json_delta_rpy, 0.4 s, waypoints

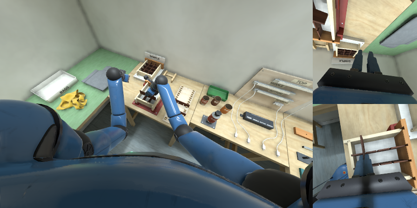R 563 170 121, 15 47 -87, 95 -31 0, 4. L 609 344 209, 63 15 -76, 0 98 19, 18. Base. Camera 97 12 771, 51 10 -85, 19 -98 0

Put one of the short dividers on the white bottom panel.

{"right": {"position": {"x": 1.2, "y": 1.9, "z": -9.1}, "rotation": {"roll": -1.4, "pitch": 0.5, "yaw": 0.0}, "grip": 0.00}, "left": {"position": {"x": 0.1, "y": 0.3, "z": -0.1}, "rotation": {"roll": -0.1, "pitch": 0.0, "yaw": 0.0}}, "base": {"forward": 0.1, "left": 0.0, "turn_left": 0.0}}
